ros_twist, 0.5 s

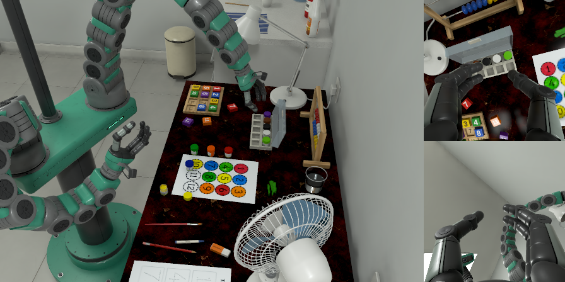R 495 -68 1100, 29 57 77, 14 77 -62, 33, tips 0 -27 144, 12 23 145, -12 23 145. L 638 430 935, 37 20 -91, 12 -98 -17, 43, tips 0 33 145, 12 -28 146, -12 -28 146. Camera 1146 -693 1826, -40 63 -67, 84 54 0

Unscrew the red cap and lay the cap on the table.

right_twist: {linear: {x: 0.000, y: 0.020, z: 0.016}, angular: {x: 0.09, y: 0.04, z: 0.05}}
right_gripper: {position: 0.040}
right_thumb: {thumb_x: 0.000, thumb_y: 0.000, thumb_z: -0.001}
right_index: {index_x: 0.000, index_y: 0.001, index_z: -0.001}
right_middle: {middle_x: 0.000, middle_y: 0.001, middle_z: -0.001}
left_twist: {linear: {x: -0.047, y: -0.223, z: -0.074}, angular: {x: -0.35, y: 0.54, z: 0.05}}
left_gripper: {position: 0.044}
left_thumb: {thumb_x: 0.000, thumb_y: 0.002, thumb_z: 0.001}
left_index: {index_x: 0.000, index_y: -0.007, index_z: 0.001}
left_middle: {middle_x: 0.000, middle_y: -0.007, middle_z: 0.001}
